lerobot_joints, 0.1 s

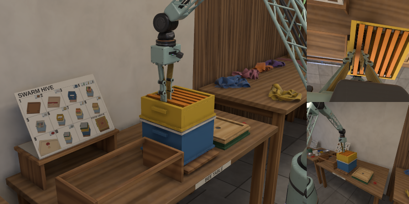R joints -7 26 105 0 50 7, 735 85 347, 0 0 -100, 0 -100 0, 19. Torso joints 85. Base. Camera -290 1264 874, 64 -69 -34, -73 -68 -1
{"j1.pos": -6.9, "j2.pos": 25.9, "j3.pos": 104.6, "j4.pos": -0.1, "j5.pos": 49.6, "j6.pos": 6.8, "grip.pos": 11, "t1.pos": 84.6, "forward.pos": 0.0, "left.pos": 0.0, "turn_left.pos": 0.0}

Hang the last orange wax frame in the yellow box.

{"j1.pos": -6.9, "j2.pos": 26.1, "j3.pos": 104.9, "j4.pos": -0.1, "j5.pos": 49.1, "j6.pos": 6.8, "grip.pos": 0, "t1.pos": 84.7, "forward.pos": 0.0, "left.pos": 0.0, "turn_left.pos": 0.0}
